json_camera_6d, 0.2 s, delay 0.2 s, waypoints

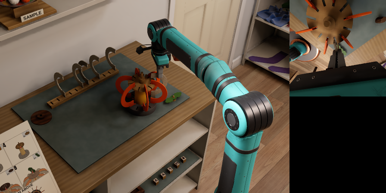R 66 -96 1647, 2 75 66, -25 -64 73, 3. Base. Camera 1176, 3 -76 -65
{"arm": {"position": [0.066, -0.096, 1.647], "rotation": [-0.969, 0.181, -0.170, -0.247, -0.640, 0.728], "gripper": 0.003}, "base": [0.000, 0.000, 0.000]}

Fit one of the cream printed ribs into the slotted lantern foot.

{"arm": {"position": [0.065, -0.094, 1.650], "rotation": [-0.969, 0.176, -0.176, -0.248, -0.626, 0.740], "gripper": 0.000}, "base": [0.000, 0.001, 0.000]}
